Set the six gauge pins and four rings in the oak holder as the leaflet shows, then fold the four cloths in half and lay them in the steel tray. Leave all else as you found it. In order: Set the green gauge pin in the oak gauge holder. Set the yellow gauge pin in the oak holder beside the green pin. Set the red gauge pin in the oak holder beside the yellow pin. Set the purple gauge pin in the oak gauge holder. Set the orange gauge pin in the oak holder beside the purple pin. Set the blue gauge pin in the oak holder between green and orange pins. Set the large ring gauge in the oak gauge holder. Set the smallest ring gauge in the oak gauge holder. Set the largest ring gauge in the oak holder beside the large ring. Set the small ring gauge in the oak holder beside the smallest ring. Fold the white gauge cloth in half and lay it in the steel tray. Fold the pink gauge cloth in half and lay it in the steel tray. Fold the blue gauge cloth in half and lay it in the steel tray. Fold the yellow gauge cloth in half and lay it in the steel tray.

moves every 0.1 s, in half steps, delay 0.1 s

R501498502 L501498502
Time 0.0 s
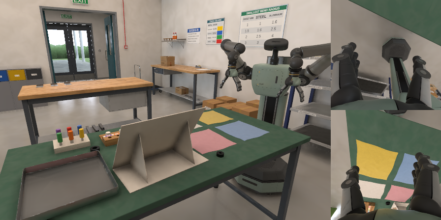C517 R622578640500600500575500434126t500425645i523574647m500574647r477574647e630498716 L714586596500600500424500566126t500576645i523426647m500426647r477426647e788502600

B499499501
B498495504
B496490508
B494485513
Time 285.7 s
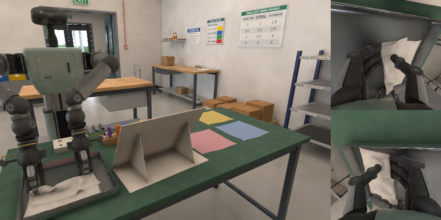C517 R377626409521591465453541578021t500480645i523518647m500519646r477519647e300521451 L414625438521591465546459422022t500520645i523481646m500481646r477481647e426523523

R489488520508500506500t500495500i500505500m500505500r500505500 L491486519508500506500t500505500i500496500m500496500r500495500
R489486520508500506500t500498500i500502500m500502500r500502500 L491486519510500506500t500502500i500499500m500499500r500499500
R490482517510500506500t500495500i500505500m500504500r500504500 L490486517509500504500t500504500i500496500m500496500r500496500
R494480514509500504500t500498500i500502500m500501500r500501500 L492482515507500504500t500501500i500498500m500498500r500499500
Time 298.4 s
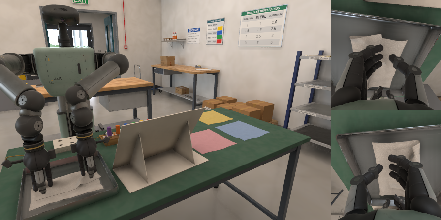C517 R389621402502600495449505586014t500483645i523515646m500515646r477515646e331519449 L423621427502600495555495416014t500517645i523485647m500485646r477485646e443520497

R501496481505500505500t500496500i500504500m500504500r500504500 L512494470505506503500t500504500i500496500m500496500r500496500
R503494487504500501500m500502500r500503500 L511494478505504503500r500498500
R500494492502500501500t500495500i500504500m500504500r500505500 L506494486t500504500i500496500m500496500r500496500
R498496499r500503500 L502494493500502500500
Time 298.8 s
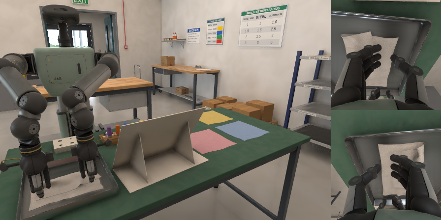C517 R389620398500600500449500586023t500479645i523520647m500519646r477520646e343524455 L426620420500600500552500414023t500521645i523480647m500480646r477481646e429524492

R499496502
Rt500499500
Lt500501500m500499500
hold
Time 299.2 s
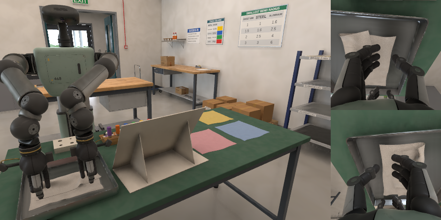C517 R390619397500600500449500586028t500476645i523522647m500522646r477522646e344524455 L426619419500600500551500414027t500523645i523478647m500478647r477478646e428525492

hold
hold
R494498508 L498500509
hold
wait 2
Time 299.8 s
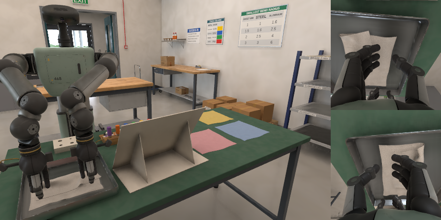C517 R389619398500600500449500586028t500476645i523522647m500522646r477522646e343524455 L426620420500600500551500414028t500523645i523478647m500478647r477478646e429525492

L500496506
R497496505e505510503 Le491508498
Re505512503 Le493512498
Re502514501 Le496514499
Re502516501 Le496514499
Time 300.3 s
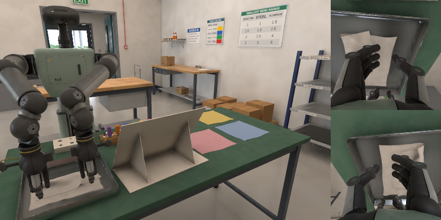C517 R389619398500600500449500586028t500476645i523522647m500522646r477522646e343524454 L426620420500600500551500414028t500523645i523478647m500478647r477478646e429525492

Re503520503 Le496518499
Re503520503 Le494520500
R495498505e505522503 Le494522500
Re505520505 Le491520498
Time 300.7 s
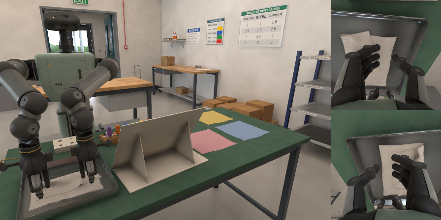C517 R389619398500600500449500586028t500476645i523522647m500522646r477522646e341527454 L426620420500600500551500414028t500523645i523478647m500478647r477478646e431527493

Re508520506 Le491518498
Re508520506 L500500506e489518499
R497500505e508516506 Le489516499
Re510514506 L499500504
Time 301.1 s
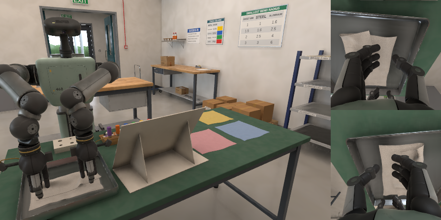C517 R389619398500600500449500586028t500476645i523522647m500522646r477522646e340529454 L426620420500600500551500414028t500523645i523478647m500478647r477478646e431530493

L499500504
hold
hold
hold
hold
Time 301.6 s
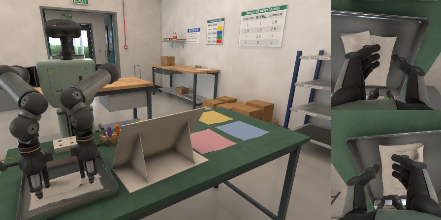C517 R389619398500600500449500586028t500476645i523522647m500522646r477522646e340530454 L426620420500600500551500414028t500523645i523478647m500478647r477478646e431531493

R497502505 L501500504
R497502503 L501502504
R497502503502500499500 Le482506497
L499500504e487498497
Rt500501500i500499500m500499500r500499500 L499500504502500501500e482492497
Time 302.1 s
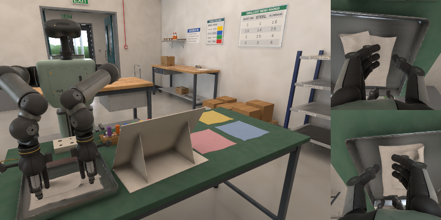C517 R389620397500600501449499586028t500476645i523522647m500522646r477522646e341531454 L426620419500600500551500414028t500523645i523478647m500478647r477478646e431531493

R495504504501500502500 L501504504e476508496
R494510502 L501508502502500501500
R496506501501500502500
L501502504e491500498
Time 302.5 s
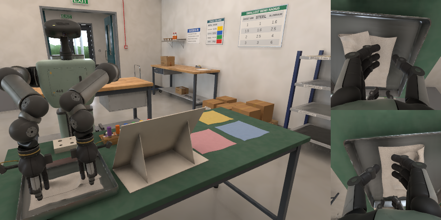C517 R389621397499600501449499586026t500477645i523521647m500521646r477521646e343532455 L426621419499600502551502414028t500523645i523478647m500478647r477478646e428531492

R497500505t500501500 Li500499500e494496500
R495506504502500499500 L501504504500500500500
R495516504502500501500i500499500m500499500r500499500 L502514501502500501500
R496520501502500501500 L502520499
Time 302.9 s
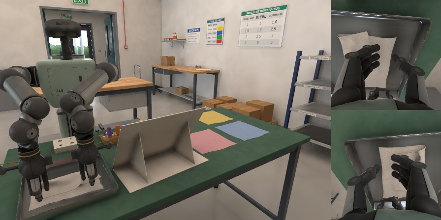C517 R388622397499600502449497586025t500478645i523521646m500521646r477521646e345534456 L427622419499600502551502414028t500524645i523478647m500478647r477478646e427531492

R497518503 L500518500501500502500
R495518505 L499516504
R496518507500500500500 L500514506500500500500
R496516507 L500514506
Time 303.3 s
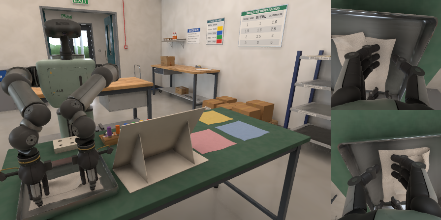C517 R388627396498600504449496586024t500478645i523520646m500520646r477520646e347538457 L427626418497600503551504414028t500524645i523478647m500478647r477478646e424535491

R497512505 L500514506
R497508503 L500508506
R497506505 L500504506
R496506507 Lt500501500
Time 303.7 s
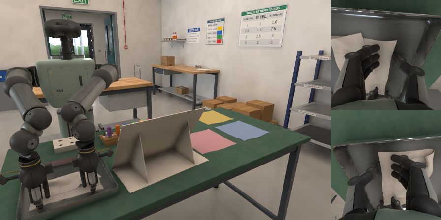C517 R388630396498600504449496586023t500479645i523520646m500520646r477520646e348541458 L427629418498600504551504414028t500523645i523478647m500478647r477478646e424537491

hold
Rt500498501
hold
Rt500499501m500499500 Lt500501500i500501500
R496504507 Lt500500501m500501500
R496502507500500500500t500500501i500499500r500499500 L500502506499500498500t500499500i500502500m500502500r500501500
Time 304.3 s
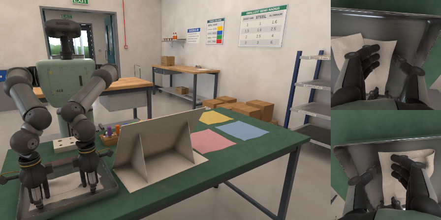C517 R388630396498600503449497586022t500480644i523520646m500520646r477520646e348541458 L427629418498600503551504414028t500523645i523478647m500478647r477478646e423538491

Rt500501500 Lt500497500r500502500
Rt500505498i500497499m500498499r500497499 Lt500492498i500504499m500504499r500504499
Rt500499500i500499500m500499500r500499500 Lt500488496i500506498m500506498r500506498
Rt500499500i500501500m500501500r500501500 Lt500491497m500505499r500505499
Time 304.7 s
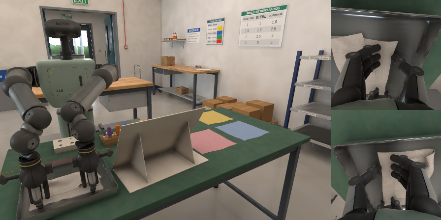C517 R388630396498600503449497586019t500482644i523518646m500518646r477518646e347540457 L427630418499600503551503414021t500519644i523481646m500481646r477481646e424537491

Rt500502500i500499500m500499500r500499500 Lt500504502i500499501m500499501r500499501
Rt500506498i500497499m500497499r500497499 Lt500506503i500498502r500498502
Rt500512496i500494498m500494498r500494498
Rt500513495i500493498m500493498r500493498 Li500498501r500498501
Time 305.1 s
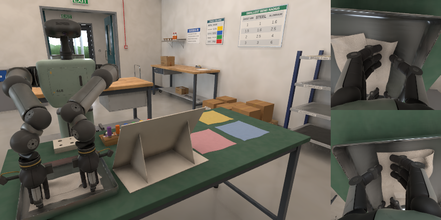C517 R388630396498600503449497586015t500484643i523517645m500517646r477517646e347540457 L427630418499600503551503414018t500518644i523482646m500482646r477482646e424537491

Rt500509497 Lt500503501
Rt500504499i500497500m500497500r500497500 Lt500502501i500500501m500501500r500500501
Rt500499502i500500501r500499501 Lr500501500
Rt500497502m500500501r500500501 Lt500500501i500502500r500502500
Rt500496502i500502501m500501501r500501501 L499502504t500498499i500502499r500502499
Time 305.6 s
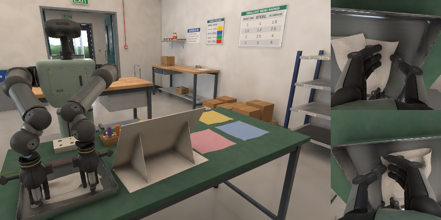C517 R388630396498600503449496586001t500493641i523511645m500512645r477511645e347540457 L427629418499600503551504414019t500519645i523482647m500482646r477482647e424537491

Rt500493502i500503501m500503501r500503501 Lt500493497i500504498m500504499r500504498
Rt500492503i500504502m500503502r500504502 Lt500490496i500505498m500505498r500505498
Rr500503501 Lt500491497i500505499m500505499r500505499
Lt500490497i500505499m500505499r500505499
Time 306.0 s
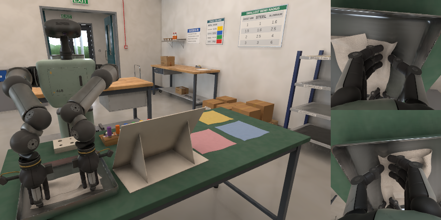C517 R388630396498600503449496586010t500486644i523513646m500514646r477514646e347540457 L427630418499600503551504414009t500512642i523487645m500486645r477487645e424537491

Lt500492497i500505499m500505499r500505499
Rt500499501i500501501 Lt500494498i500504499r500504499
Rr500499500 Lt500499500i500502500m500502500r500502500
Lt500502502i500499501m500501501r500500501
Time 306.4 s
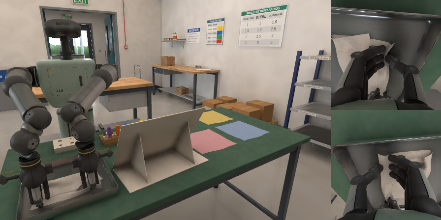C517 R388630396498600503449496586011t500485644i523514646m500514647r477515646e347540457 L427630418499600503551504414000t500506641i523492644m500489645r477491644e424538491

Rt500498501 Lt500503502r500498501
Lt500503502i500498501m500500501
Rt500498501 Lt500503502r500499501
Lt500503502r500499501
Li500499501m500499500
Lt500502501
Rt500497501
Rt500502501i500497500m500496500r500497500 Lt500499499i500501500m500501500r500501500
Rt500504500i500495500m500495500r500495500 Lt500495498i500502499m500503499r500503499
Rt500505500i500495500m500494500 Lt500493497i500504499m500504499r500504499
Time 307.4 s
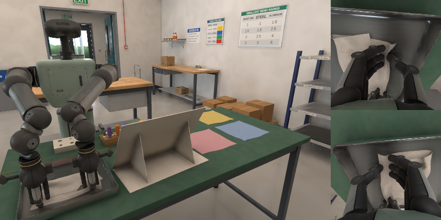C517 R388630396498600503449497586011t500485645i523514647m500514647r477513646e347540457 L427630418499600503551504414004t500511644i523490646m500489646r477490646e424537491

Rt500505500i500495500m500494500r500495500
Rt500505500i500495500m500494500r500495500
Rt500505500i500495500m500494500r500495500 Lt500495498m500504499r500502500
Rt500505500i500495500m500494500r500495500 Li500501500
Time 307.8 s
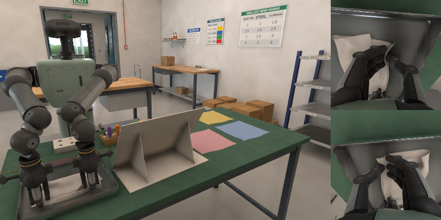C517 R388629396498600503449497586000t500490645i523507647m500508647r477507647e347540457 L427630418499600503551504414000t500508643i523494645m500490646r477493645e424538491

Ri500494500m500498499r500495500
Rt500503499i500499500m500496499r500499500
Rt500508497i500497499m500493498r500498499 Lt500495498i500501500
Rt500511495i500496498m500491497r500496498
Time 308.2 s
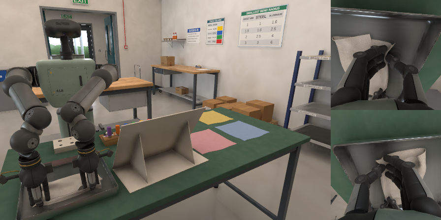C517 R388629396498600503449496586000t500491646i523503647m500507648r477503647e347540457 L427630418498600503551504414000t500507643i523495645m500490646r477494645e424538491

Rt500513494i500495497m500490496r500495497
Rr500496498 Lr500502499
R497504505t500511495 Lm500505499
hold
R495502505 L499498504
hold
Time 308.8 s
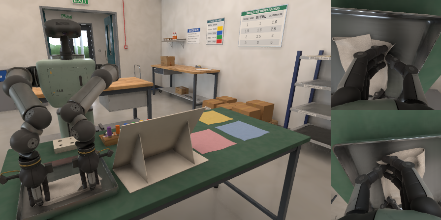C517 R388629396498600503449496586000t500494645i523500645m500508648r477500645e347540457 L427630418498600503551504414000t500507643i523495645m500490646r477495645e424538491

L500498506
L500496506
Lt500494498
hold
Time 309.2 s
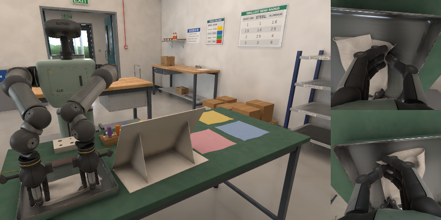C517 R388629396498600503449496586000t500494645i523499645m500508648r477499645e347540457 L427629418499600503551504414000t500507643i523495645m500490646r477495645e424537491

hold
R497496505t500514492i500496498m500486494r500496498 Li500501500
R497492505t500518490i500494497m500484493r500494497 Lm500506498
R497488505t500510494i500499499m500490495r500499499
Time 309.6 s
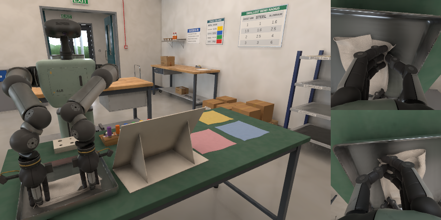C517 R388629396498600503449496586000t500497643i523498644m500507648r477498644e347540457 L427629418499600503551504414000t500507643i523495645m500489646r477495645e424537491

R495486505t500501499i500506502m500493496r500506502 Lr500501500
R497490505t500491502i500514504m500500498r500514504
Rt500494503i500509504m500496498r500509504 Lt500494497r500501500
R498498507t500492502i500509502m500500498r500508502
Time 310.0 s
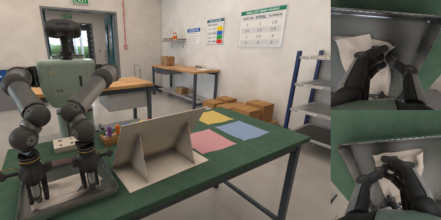C517 R388627396498600503449496586000t500496643i523501644m500510648r477501645e347538457 L427629418499600503551504414000t500507643i523496645m500489646r477496645e424537491

R497498505t500496501i500504501m500499499 Li500501500
Rt500494500i500506500m500504499r500506500
R497498505t500498500i500501500m500501500r500502500
Rt500496500i500504500m500504500r500504500 Lr500501500
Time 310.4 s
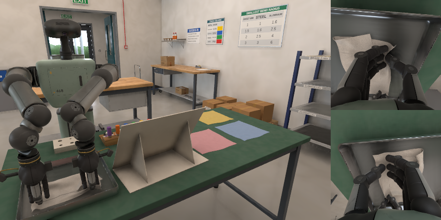C517 R388627396498600503449496586002t500490645i523509647m500509646r477509647e348538457 L427629418499600503551504414000t500507643i523496645m500489646r477496645e424537491

Rt500498500i500502500m500502500r500502500
R497496505t500495500i500505500m500505500r500505500
R497496505501500502500t500498500i500501500m500501500r500501500
R497498505t500495500i500504500m500504500r500504500
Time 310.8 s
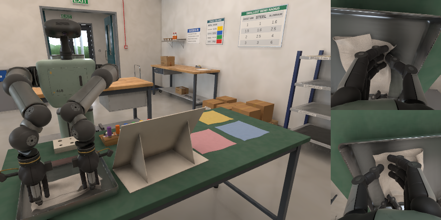C517 R389627396498600503449496586009t500486645i523513646m500513646r477513647e348539458 L427629418499600503551504414000t500507643i523497645m500489646r477496645e424537491

Rt500493500i500507500m500506500r500506500
Rt500491500i500509500m500509500r500509500
hold
hold
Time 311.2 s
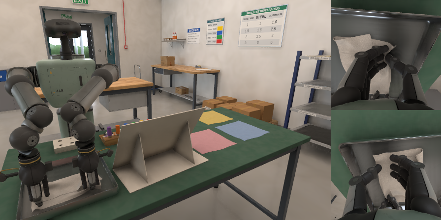C517 R389627396497600504449496586021t500480645i523519646m500519646r477519647e349540458 L427629418499600503551504414000t500507643i523497645m500489646r477496645e424537491

hold
hold
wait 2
L499494504
L500490506
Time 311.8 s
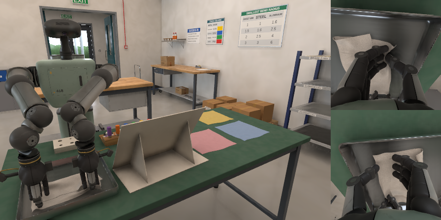C517 R389627396497600504449496586030t500476645i523523647m500523647r477523647e349539458 L427629418498600503551504414000t500507643i523497645m500489646r477496645e424537491

L500488506
L500488506
hold
hold
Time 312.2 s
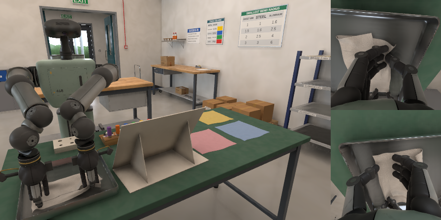C517 R389626396497600504449496586030t500475645i523523647m500523647r477523647e349539458 L427627418499600503551503414000t500507643i523497645m500489646r477496645e424535491

hold
R496498507
R492498508 L494498508 B502502500
R486498508 L488498510 B504504500
R482498511 L486500510 B506506500
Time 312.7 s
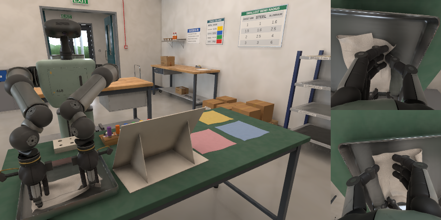C517 R388626396497600503449496586030t500475645i523523647m500523647r477523647e349539458 L427627418499600503551504414000t500507643i523497645m500489646r477497645e425535491

R477498513 L481500514 B508508500
R475498513 L477498515 B509510500
R473498516 L475498515 B509510500
R471498516 L475498515 B509510499
